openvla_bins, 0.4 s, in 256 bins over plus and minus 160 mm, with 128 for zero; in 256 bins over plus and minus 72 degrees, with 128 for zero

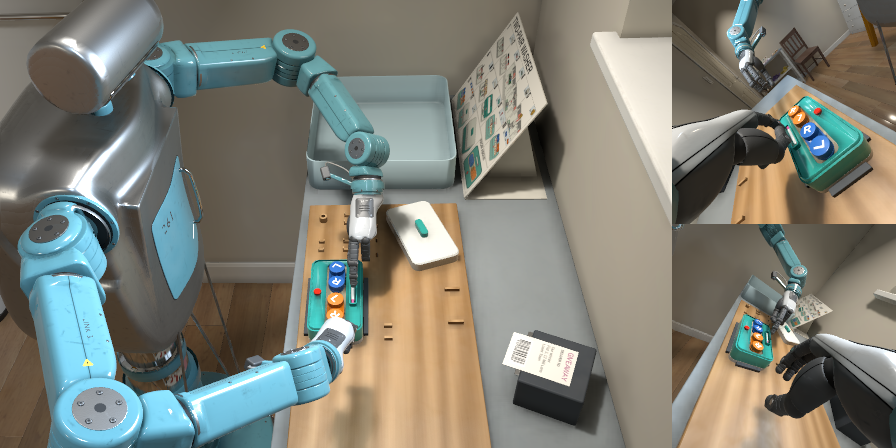R -2 224 1138, 6 54 84, 44 -77 46, 33, tips 15 23 125, 24 71 125, 6 71 125. L 49 76 1352, 3 83 56, 3 -56 83, 0, tips 33 -78 95, 28 -110 121, 5 -40 64. Base. Camera 1067, -5 -73 -68

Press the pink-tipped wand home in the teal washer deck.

128 128 128 128 128 128 89 128 128 128 128 128 128 128 128 128 129 144 144 103 129 130 0 128 128 128 128 128 128 128 128 128 128 128 128
